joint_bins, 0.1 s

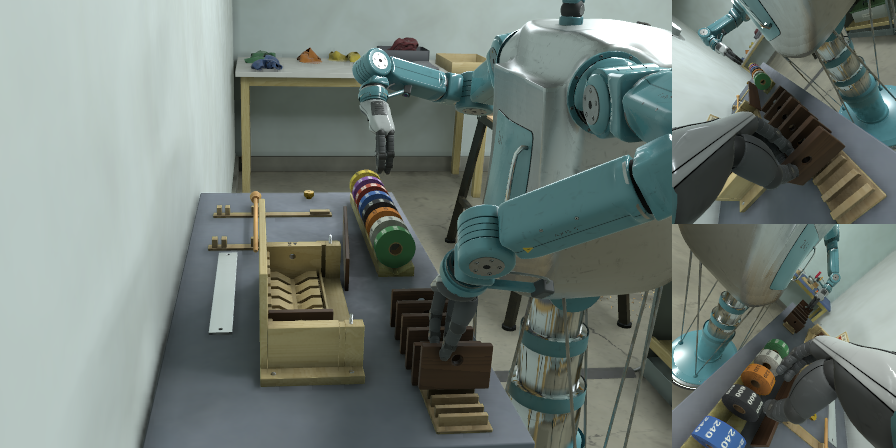R joints -8 65 18 120 105 -91 -65, 294 -343 174, 0 0 -100, -2 100 0, 40, tips 15 19 124, 24 74 125, 6 74 125. L joints -2 96 -27 123 119 -38 -86, 294 324 94, 13 0 -99, -2 100 0, 7, tips 15 -35 124, 25 -56 125, 6 -57 125. Torso joints 384. Base. Camera 531 1236 601, -8 -94 -34, -100 8 3

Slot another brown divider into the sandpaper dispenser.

128 128 128 128 128 128 128 107 128 128 128 128 128 128 128 128 128 137 138 126 132 139 126 127 0 128 128 128 128 128 128 128 128 128 128 128 128 128
